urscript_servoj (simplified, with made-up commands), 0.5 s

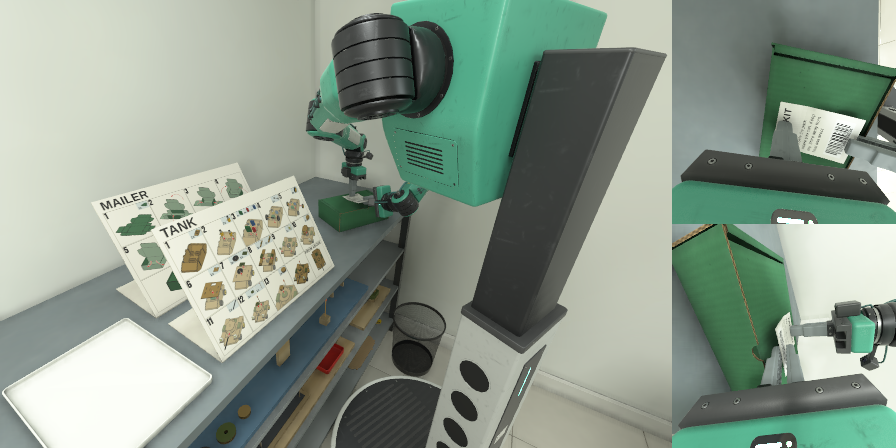R joints 62 34 -126 109 -27 -88 36, 537 -172 94, 95 -3 -30, 30 -2 95, 8. L joints 72 -19 -107 34 89 -70 -37, 637 -177 90, 0 1 -100, -100 4 0, 0. Torso joints 836. Base. Camera -300 574 547, 73 -52 -45, -57 -82 3
right: servoj([1.0878, 0.5959, -2.1944, 1.9099, -0.4668, -1.5428, 0.6223])
right: rq_move(236)
left: servoj([1.2586, -0.3397, -1.8675, 0.5851, 1.5549, -1.2258, -0.6413])
left: rq_move(255)
set_torso([0.836])
set_base([0.000, 0.000, 0.0000])

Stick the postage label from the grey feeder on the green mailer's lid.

right: servoj([0.9370, 0.6811, -2.1060, 2.1151, -0.6055, -1.6787, 0.4690])
right: rq_move(220)
left: servoj([1.2607, -0.3400, -1.8906, 0.5922, 1.5734, -1.2161, -0.6328])
set_torso([0.835])
set_base([0.000, 0.000, -0.0001])
